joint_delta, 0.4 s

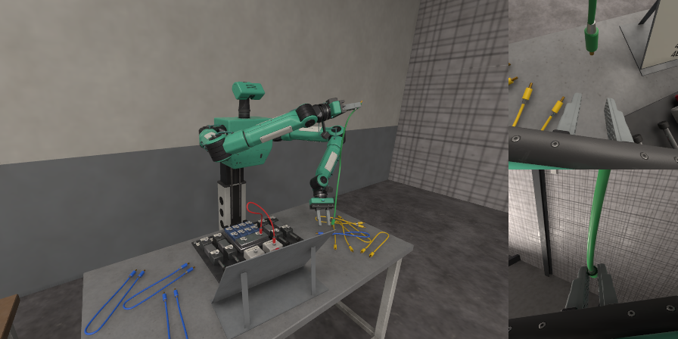R joints 92 19 -68 74 -50 16 -58, 759 92 682, 40 90 18, -85 44 -29, 12. L joints 93 26 -124 95 -135 32 -109, 689 63 136, 54 -33 -78, -52 -86 0, 32. Torso joints 790. Base. Camera 1347 -788 706, -80 53 -29, 56 83 1

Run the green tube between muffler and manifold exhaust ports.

R527492435459502623541488 B500500500
